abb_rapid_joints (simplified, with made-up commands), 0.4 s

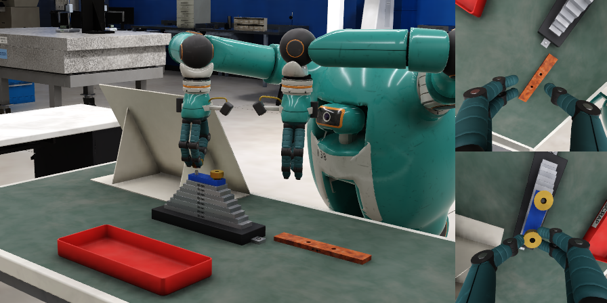R joints 112 42 -76 79 -80 92 -149, 538 -58 152, 0 0 -100, 86 51 0, 17, tips 0 -18 145, 12 17 146, -12 17 146. L joints 113 68 -82 100 -74 89 -84, 493 197 175, 1 0 -100, -76 -65 0, 40, tips 0 29 145, 12 -28 146, -12 -28 147. Torso joints 447. Base. Camera 1454 1155 499, -62 -75 -21, -77 64 1
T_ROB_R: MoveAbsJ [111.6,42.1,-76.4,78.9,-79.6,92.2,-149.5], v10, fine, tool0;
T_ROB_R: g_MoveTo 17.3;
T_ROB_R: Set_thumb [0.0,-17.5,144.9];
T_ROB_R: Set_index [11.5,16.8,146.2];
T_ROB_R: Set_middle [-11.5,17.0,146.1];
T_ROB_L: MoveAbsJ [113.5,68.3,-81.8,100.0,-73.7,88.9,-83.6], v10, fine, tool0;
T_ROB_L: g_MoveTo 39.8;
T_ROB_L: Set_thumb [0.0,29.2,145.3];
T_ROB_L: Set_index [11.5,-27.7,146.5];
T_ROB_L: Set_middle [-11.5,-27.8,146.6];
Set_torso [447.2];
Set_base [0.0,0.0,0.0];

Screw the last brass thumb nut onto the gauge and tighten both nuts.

T_ROB_R: g_MoveTo 2.6;
T_ROB_R: Set_thumb [0.0,-11.8,142.9];
T_ROB_R: Set_index [11.5,10.8,144.2];
T_ROB_R: Set_middle [-11.5,11.0,144.1];
T_ROB_L: g_MoveTo 49.3;
T_ROB_L: Set_thumb [0.0,36.2,147.3];
T_ROB_L: Set_index [11.5,-34.7,148.5];
T_ROB_L: Set_middle [-11.5,-34.8,148.6];
Set_base [-0.1,-0.1,0.0];
